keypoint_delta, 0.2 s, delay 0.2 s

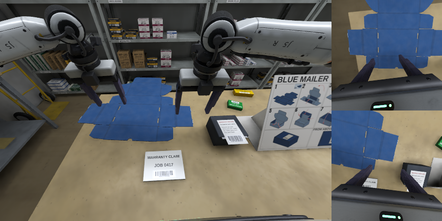R 104 308 302, -1 99 11, 100 1 3, 107. L -222 300 344, 0 99 14, 99 -2 11, 90. Base. Camera 451, 0 72 70, 100 0 0

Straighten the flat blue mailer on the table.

R410547542573492542414494534 L434566519416489537574488551 B500500500
